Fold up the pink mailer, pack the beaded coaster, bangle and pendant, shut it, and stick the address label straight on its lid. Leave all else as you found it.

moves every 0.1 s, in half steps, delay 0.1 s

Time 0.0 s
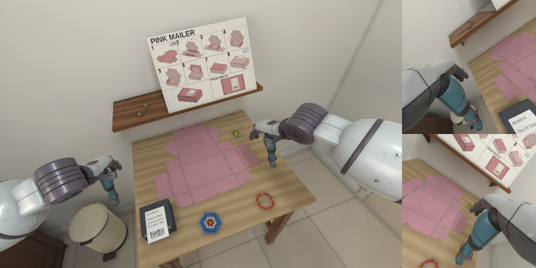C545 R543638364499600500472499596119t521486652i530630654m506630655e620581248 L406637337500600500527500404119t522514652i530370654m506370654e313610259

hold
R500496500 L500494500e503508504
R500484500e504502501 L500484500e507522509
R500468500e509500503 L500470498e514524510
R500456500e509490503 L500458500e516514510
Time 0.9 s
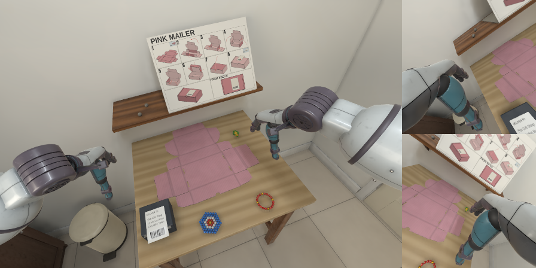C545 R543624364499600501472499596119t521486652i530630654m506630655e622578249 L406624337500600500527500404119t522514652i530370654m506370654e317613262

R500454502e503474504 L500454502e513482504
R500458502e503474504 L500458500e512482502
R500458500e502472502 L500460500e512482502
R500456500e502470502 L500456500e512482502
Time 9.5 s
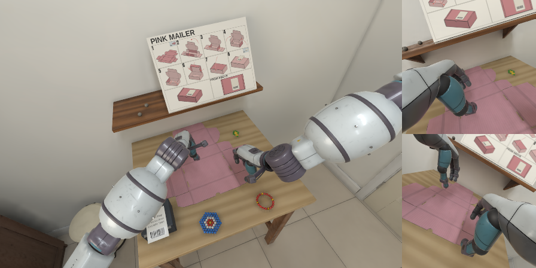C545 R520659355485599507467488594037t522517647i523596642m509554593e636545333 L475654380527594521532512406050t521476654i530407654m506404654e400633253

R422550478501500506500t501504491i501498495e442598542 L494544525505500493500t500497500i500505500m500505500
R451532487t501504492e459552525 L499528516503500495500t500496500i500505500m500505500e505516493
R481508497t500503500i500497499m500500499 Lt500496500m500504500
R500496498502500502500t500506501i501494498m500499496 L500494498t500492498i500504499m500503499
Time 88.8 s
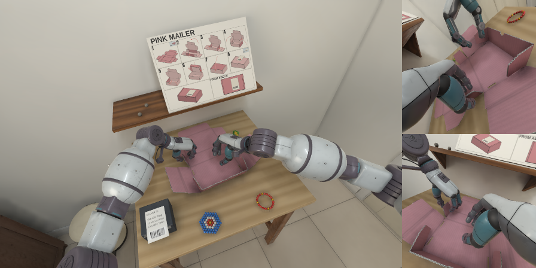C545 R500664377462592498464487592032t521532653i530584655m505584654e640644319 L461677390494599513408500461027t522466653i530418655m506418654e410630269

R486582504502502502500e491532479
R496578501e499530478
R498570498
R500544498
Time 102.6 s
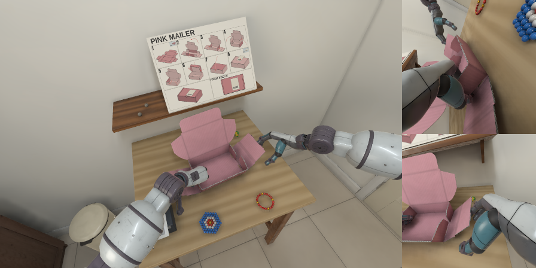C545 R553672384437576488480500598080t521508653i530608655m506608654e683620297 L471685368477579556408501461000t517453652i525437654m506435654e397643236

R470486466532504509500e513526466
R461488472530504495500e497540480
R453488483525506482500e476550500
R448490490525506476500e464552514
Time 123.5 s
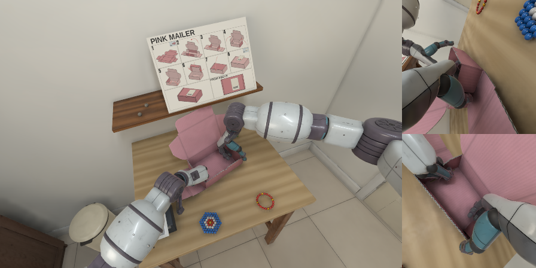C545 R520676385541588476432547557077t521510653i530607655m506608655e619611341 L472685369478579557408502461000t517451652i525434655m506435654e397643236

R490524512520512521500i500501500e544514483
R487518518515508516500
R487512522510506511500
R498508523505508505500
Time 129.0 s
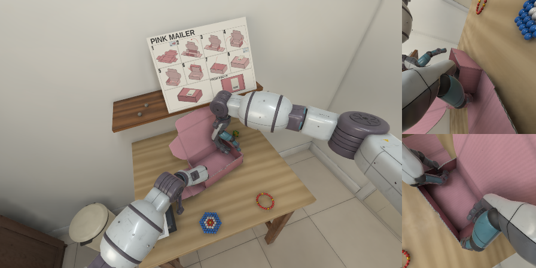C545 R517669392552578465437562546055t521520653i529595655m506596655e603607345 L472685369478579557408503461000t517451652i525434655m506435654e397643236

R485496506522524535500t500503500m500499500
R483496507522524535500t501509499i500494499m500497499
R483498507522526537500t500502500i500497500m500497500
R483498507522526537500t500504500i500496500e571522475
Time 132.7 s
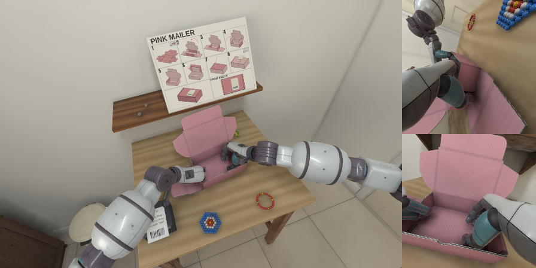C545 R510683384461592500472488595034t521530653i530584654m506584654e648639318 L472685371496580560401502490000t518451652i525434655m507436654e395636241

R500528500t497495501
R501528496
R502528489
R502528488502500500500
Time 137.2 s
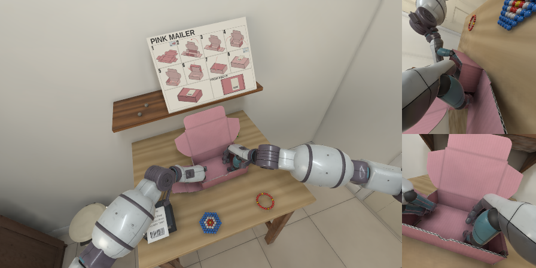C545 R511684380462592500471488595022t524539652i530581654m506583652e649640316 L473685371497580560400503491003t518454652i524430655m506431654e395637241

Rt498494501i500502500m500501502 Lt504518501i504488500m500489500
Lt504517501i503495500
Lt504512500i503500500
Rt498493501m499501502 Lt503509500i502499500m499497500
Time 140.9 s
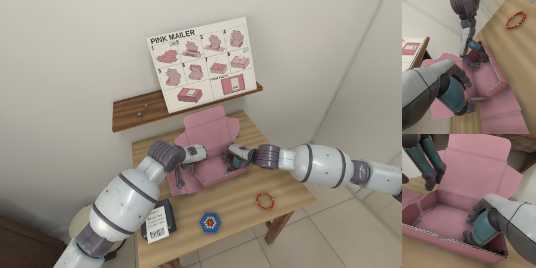C545 R511684380462592500471488595023t524539652i530583654m506582652e649640316 L472659370477592531417498444044t521474653i530410655m506410655e396628251

hold
hold
hold
Ri500499500
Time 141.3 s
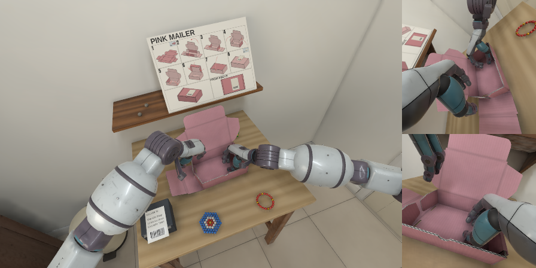C545 R511684380462592500471488595024t524539652i530584654m506582652e649640316 L471654369477595523423497437055t521480653i530404655m506405655e396626253

hold
L499506506
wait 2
Ri500501500 L499504504
hold
Lt500499500i500501500m500501500
L490504500497486492500t500501500i500499500m500499500e493496491
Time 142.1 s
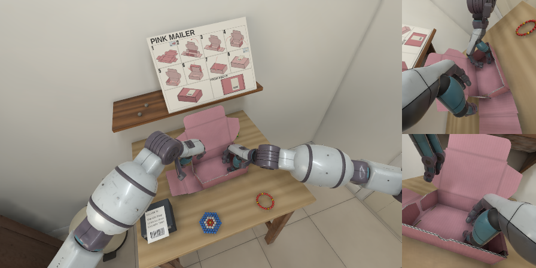C545 R511684380462592500471488595024t524539652i530584654m506582652e649640316 L471655369477595523423497437055t521480653i530404655m506405655e396626254

L481504495493468483500t500499500i500501500m500500499
Ri500499500 L472502490491458479500t500503500i500498500m500497500
L472504488488456478500t500500499i500500499m500500499
L472504490488456478500t500503500i500497500m500497500
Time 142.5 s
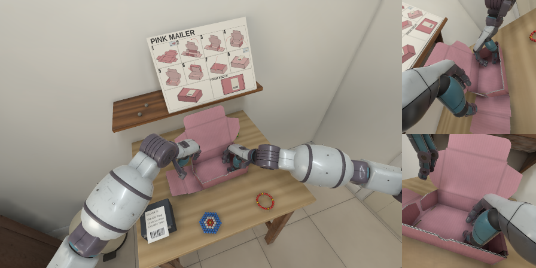C545 R511684380462592500471488595023t524539652i530583654m506582652e649640316 L467655366484598514439501421057t521480653i530404655m506403655e395626250

L472506490488454476500t500501500i500499500m500499500
L470502489488454476500t500504500i500496500m500496500
Ri500501500 L470504487488456478500t500501500i500499500m500499500
L472504488489456480500t500503500i500497500m500497500
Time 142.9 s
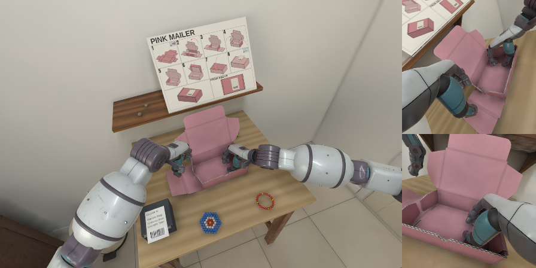C545 R511684380462592500471488595023t524539652i530583654m506582652e649640316 L462655363500600502469502405062t521483653i530401655m506401654e393629245

L472506488488456478500t500501500i500499500m500500501
L472504488488456478500t500503500i500497500m500497500e490504473
L470506487488456478500t500501500i500499500m500499500e490502473
Ri500499500 L470506487488454478500t500503500i500497500m500497500
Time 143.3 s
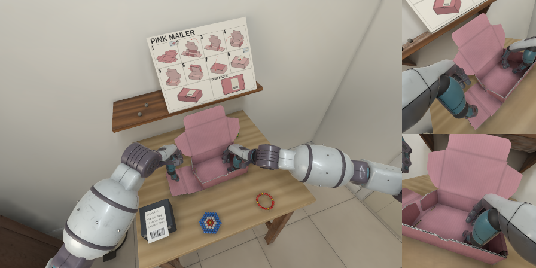C545 R511684380462592500471488595024t524539652i530584654m506582652e649640316 L457655359517598497501496400066t521485653i530399655m506399655e391631239

L472506486488454478500t500501500i499500500m500499500
L472506486488456478500t500503500i500497500m500497500
L471506484488456478500t501500500i500499500m500500499
L469506485488456478500t500503500i500497500m500497500
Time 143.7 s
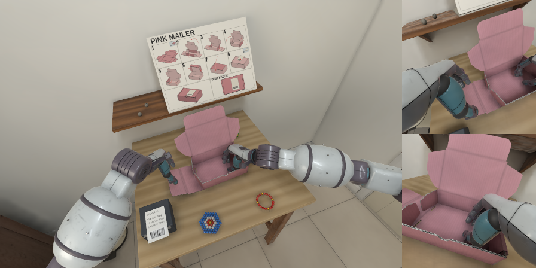C545 R511684380462592500471488595023t524539652i530583654m506582652e649640316 L451655355535594497532485406070t521487653i530397655m506396655e390633233

Ri500501500 L471504484488456478500t500501500i500499500m500499500
L471508484488456478500t500504500i500497500m500496500
L471508484486456478500t500501500i501500500m500499500e492500475
L473506484486456478500t500503500i500497500m500497500
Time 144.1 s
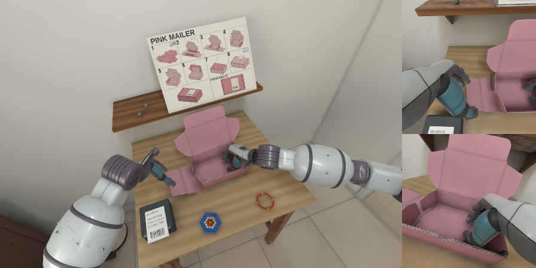C545 R511684380462592500471488595024t524539652i530584654m506582652e649640316 L446656351550586504557471423075t521489653i530394655m506394654e388635227

L473506484488456478500
Ri500499500 L485528484479462483500t500502500
L500554486464470489500
L512572488456476493500
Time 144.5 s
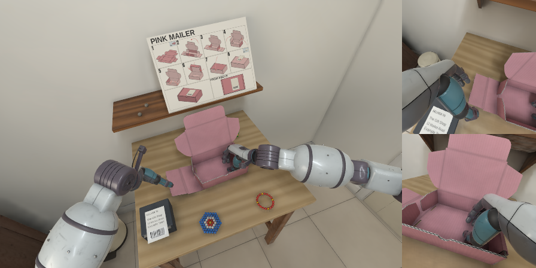C545 R511684380462592500471488595023t524539652i530583654m506582652e649640316 L442659347560579511571453448079t521491653i530392655m506392654e388635223

L515578490456480493500
R501546494 L517572495467486493500
Ri500501500 L523566504479492495500
L532546513491498497500e518516523
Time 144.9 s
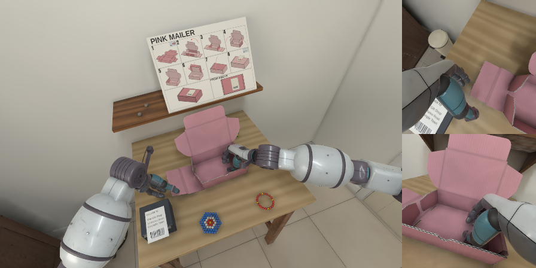C545 R511684380462592500471488595023t524539652i530583654m506582652e649640316 L446673344565576498573438472079t521492653i530392655m506392654e393640230

L543522517500504498500
L539504518510510500500
Ri500499500 L522498513522514501500
Rt498495501 L505496507533518501500
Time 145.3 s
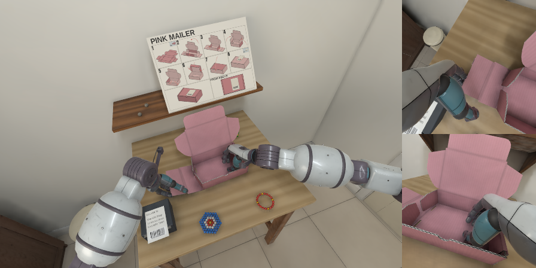C545 R511684380462592500471488595024t524539652i530584654m506582652e649640316 L454677347565576498571438467079t521492653i530392655m506392654e396643234

L497496505541520502500
L495496505543522503500
Rt498494501 L495498505543522501500
L495498505531516501500
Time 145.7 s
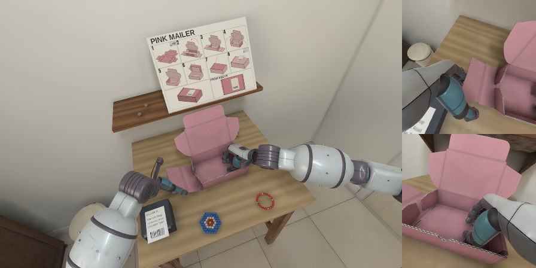C545 R511684380462592500471488595023t524539652i530583654m506582652e649640316 L453675348564576510566453441079t521492653i530392655m506392654e393645223

L497500505514506500500
Ri500501500 L499502504
hold
hold
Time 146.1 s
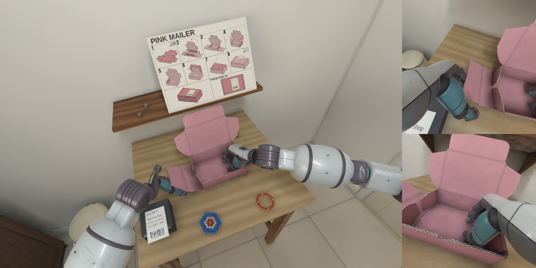C545 R511684380462592500471488595023t524539652i530583654m506582652e649640316 L453675348564575514563459434079t521492653i530392655m506392654e391645217

L501502504509504503500
Rt498495501i500499500 L501500506522512509500
L503498504528516512500
L503498504530516511500e490494463
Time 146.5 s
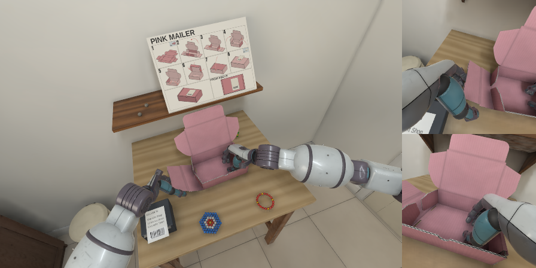C545 R511684380462592500471488595023t524539652i530583654m506582652e649640316 L453674348562576518560469427079t521492653i530392655m506392654e391645214

L503498504530516511500
Rt498494501 L503500504530516511500
L510498500530512511500
Ri500501500 L522494497532508511500
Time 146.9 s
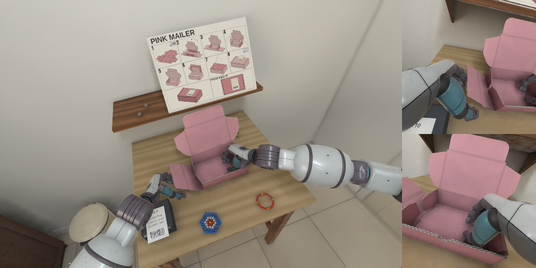C545 R511684380462592500471488595023t524539652i530583654m506582652e649640316 L453673349557577528553492416079t521492653i530392655m506392654e389644207

L535488492532502513500
L543486491532496513500
L548486498523494521500
Rt498495501i500499500 L548488511511494529500
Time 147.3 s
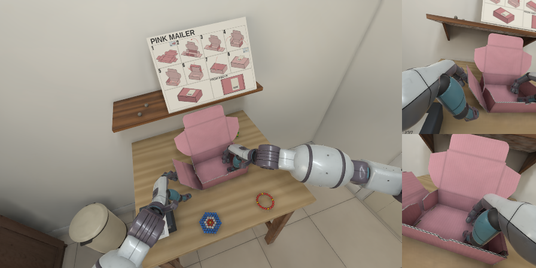C545 R511684380462592500471488595024t524539652i530584654m506582652e649640316 L460670347549574545552517416079t521492653i530392655m506392654e393651199

L546484523503492534500
L546486525501492534500i501500500
L551490526507502529500e529524556
Rt498494501 L553498526514516524500e518512536
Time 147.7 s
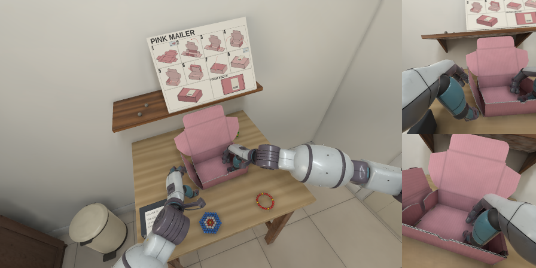C545 R511684380462592500471488595023t524539652i530583654m506582652e649640316 L470666350529581550550532419079t521492653i530392655m506392654e401660208

Ri500501500 L546506525519520517500e512510512
L540514520520518513500
L530512522518516513500
L522514525510514515500
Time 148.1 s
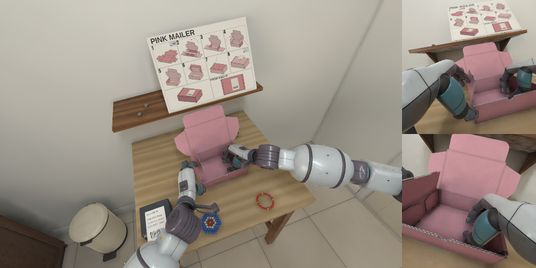C545 R511684380462592500471488595024t524539652i530583654m506582652e649640316 L479667355525578558534549420080t521492653i530392655m506392654e405663213

Rt498495501i500499500 L515512532502512516500
L512512537497510519500
L507510531496506513500
hold
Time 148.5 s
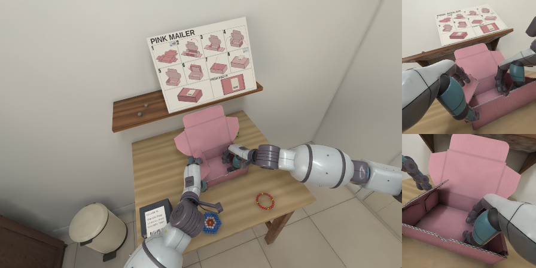C545 R511684380462592500471488595023t524539652i530583654m506582652e649640316 L482668360519579558521554418085t521497653i530392655m506392654e405663218

Rt498494501 Li500501500m500501500
Ri500501500 Lt500490501i500504500m500502500
Lt500489501
L502510516493506505500
L507514521481516511500
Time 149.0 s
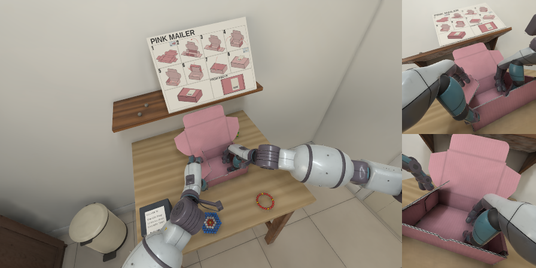C545 R511684380462592500471488595023t524539652i530583654m506582652e649640316 L482668361520580556520553417085t521498653i530392654m506393654e405662220

L510516527476522512500
L512516526473524510500
R501548492 L512516524473522508500e477436562
L512518524473520508500t501488501i500502500
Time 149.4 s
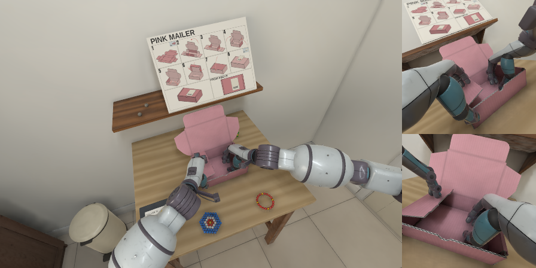C545 R511684380462593500472488595023t524539652i530584654m506582652e649640316 L485670363520590538502539408084t521499653i530395655m506394654e400651230

L514520522472516513500t501488501i500501500
L516520522471510519500
L513520520469504519500t500488501
L511522520468500515500
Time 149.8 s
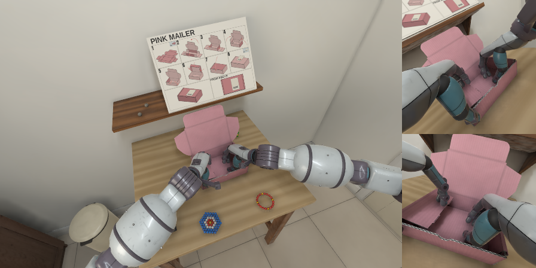C545 R511684380462593500471488595023t524539652i530584654m506583652e649640317 L487673365512598518490519402085t521500653i530396655m506393654e399641243

L505522521467494507500
L503524520464490502500
L501524516466486505500e532480560
L500522514472484517500t501487501m500501500
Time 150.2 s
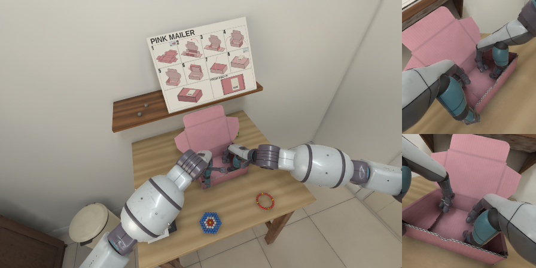C545 R511684380462593500471488595023t524539652i530584654m506582652e649640317 L489677366507600495494495400085t521500653i530396655m506394654e405638256

L496518513475482522500
L492518513477480522500
L481514511480480515500t501487501
L473508506485480506500
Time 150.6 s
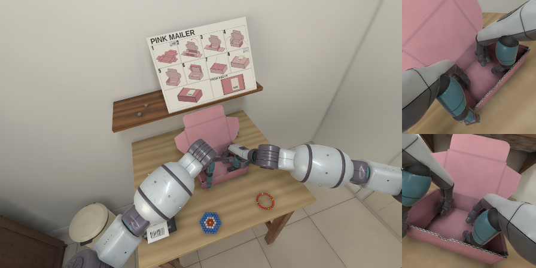C545 R511684380462593500471488595023t524539652i530584654m506583652e649640317 L488680366496598479508479403085t521501652i530396655m506393654e411634268

Rt497493501 L468500505486484502500
L470494505486490502500
L472490504480496501500
L476488504471498496500i500501500
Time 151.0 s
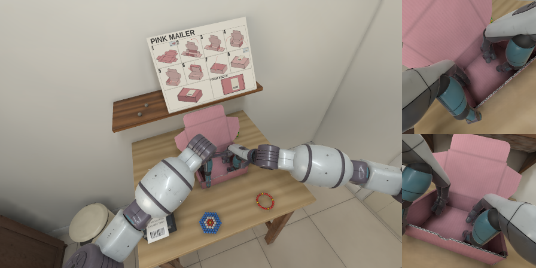C545 R511684380462593500472488595023t524539652i530584654m506582652e649640317 L484679365496595470516471406084t525498653i530396655m508391654e413633270

L482486501467502493500t497483500i500504500m497506499
L486486500463506494500t497477500i500508500m497510500
L488488498461508494500t498471498i500512499m497513499e526474538
R503548493 L491492497461510496500t498474498e531474542
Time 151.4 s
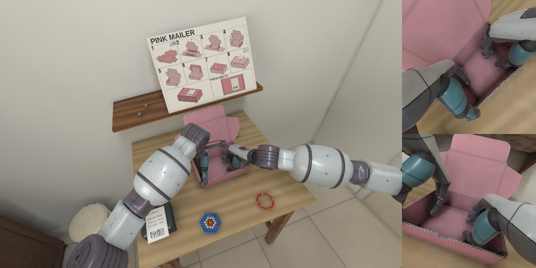C545 R511684380462593500472488595023t524539652i530584654m506583652e649640317 L483675363499587450510451414071t524487654i530402655m508390655e416630275

L494496499465512497500t500482497i500509499m498515499e530478538
Rt497495501i500499500 L494496503469512499500t500495499i500503500m498512499e528474536
L492496511476512500500t499501500i500499500
L487496520482512501500t499510502i500494501m498506500
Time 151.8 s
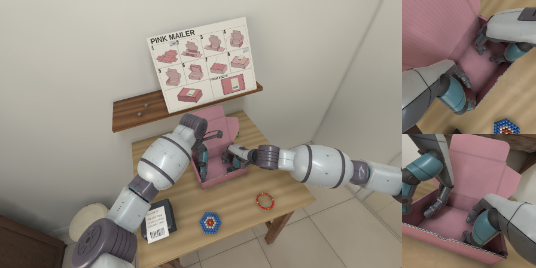C545 R511684380462592500471488595023t524539652i530583654m507582652e649640316 L482673363495574433499433426040t523465651i530411654m508398654e422625283

L487498518488508502500t499515502i500492501m498503500
Lt499514501i500493500
Rt497494501 Li500496500
Ri500501500
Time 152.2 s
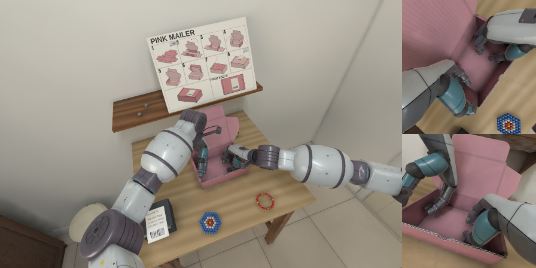C545 R511684380462592500471488595023t524539652i530583654m507582652e649640316 L482672365492570429495428431058t522480653i530403654m508401654e427622287

L492504503498498502500m497502500
L501510506500504500500t500504500i500497500m497499500
L514518510502512500500t500501500i500499500m497501500
Ri500499500 L514522510t500503500i500496500m497496500e511498508
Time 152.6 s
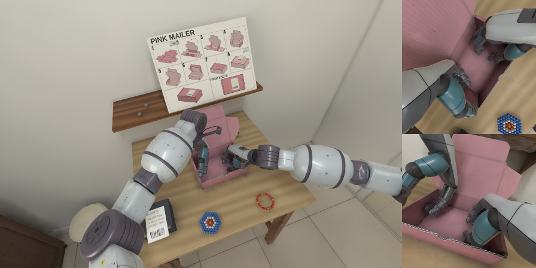C545 R511684380462592500471488595023t524539652i530584654m507582652e649640316 L482673365490570429492429430062t521484653i530401654m506401654e427622288

Rt497495501 L505520507501498504500t500506500i500494500m498492500
L490514504501490506500t500507500i500493500m498489500
L484508501501488506500t500500501i500501500m499496500
Rt497494501 L480500501499488506500t500501500i500500501m500496500
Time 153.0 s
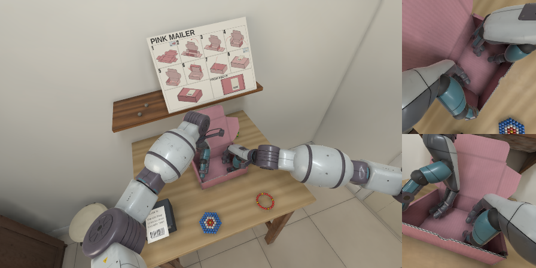C545 R511684380462592500471488595023t524539652i530583654m507582652e649640316 L483676366489571430495429429075t521489653i530394654m505394654e428622288

Ri500501500 L478498501499486506500t500498500i500501500
L478496501t500501500m500502500
L482494501498496500500t500499500m499501500
L488492504502504498500t500496500i500503500m498505500
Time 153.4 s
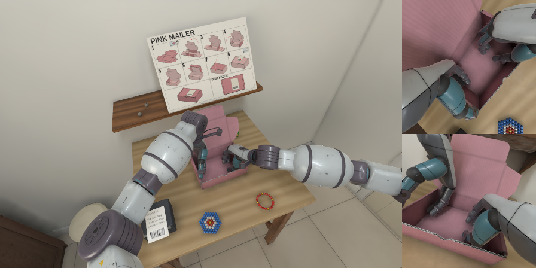C545 R511684380462592500471488595023t524539652i530583654m507582652e649640316 L480675365492571430500429429075t521488653i530396655m508390655e426622287

Ri500499500 L491490507508510497500t500495500i500505500m497510500
Rt497495501 L493494507508510499500t500495500i500505500m498512500
Lt500496500i500504500m498512499
L495502505t500496500i500503500m498501499
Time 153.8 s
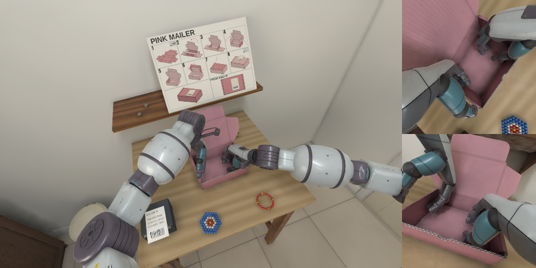C545 R511684380462592500471488595023t524539652i530583654m507582652e649640316 L479673366490574433494433426066t521483653i530401655m508393655e424622286

Rt497494501i500501500 Lt501487499i500509500m498505499
Lt502477496i500515498m498508498
Lt502474495i500517497m498512498
L494506503t499510501i500493500m498510499
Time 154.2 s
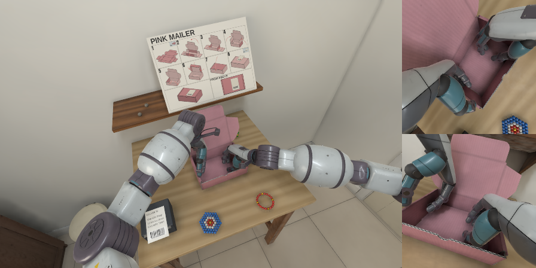C545 R511684380462592500471488595023t524539652i530583654m507582652e649640316 L479673366490574433494433426042t523466651i530413654m508394655e424622286

L494512503i500487502m498511500
Rt497495501i500499500 L494518501t498521503m498511500
L494522501m498510500
L494526499m497509499
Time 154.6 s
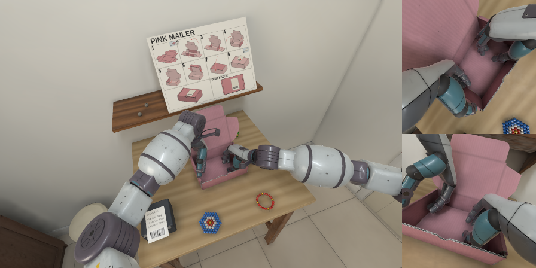C545 R511684380462592500471488595023t524539652i530583654m507582652e649640316 L480674366490574434493433426058t521480653i530403655m507401655e424622286

L492526499
Rt497494501 L489522498t501500500m497505500
Ri500501500 L489518498m498503501
Lt501497500m498501501
